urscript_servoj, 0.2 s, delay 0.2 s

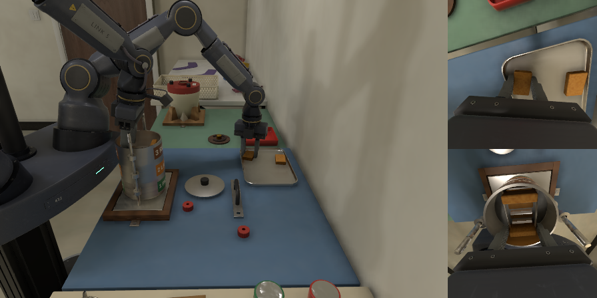R joints -54 46 2 104 -7 57 42, 250 106 167, -18 -7 -98, 35 -94 0, 61. L joints 19 52 -16 76 -7 44 66, 509 445 17, 0 0 -100, 100 -1 0, 35. Torso joints 491. Base. Camera 704 -469 502, -27 85 -45, 95 31 1
servoj([-0.9348, 0.7957, 0.0394, 1.8070, -0.1231, 0.9907, 0.7349]) # right
rq_move(115) # right
servoj([0.3401, 0.9067, -0.2827, 1.3252, -0.1233, 0.7619, 1.1490]) # left
rq_move(173) # left
set_torso([0.491])
set_base([0.000, 0.000, 0.0000])

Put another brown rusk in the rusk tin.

servoj([-0.9345, 0.7775, 0.0415, 1.7881, -0.1204, 1.0276, 0.7314]) # right
servoj([0.3289, 0.8801, -0.2859, 1.3316, -0.1237, 0.7841, 1.1500]) # left
rq_move(177) # left
set_base([0.000, 0.000, -0.0001])
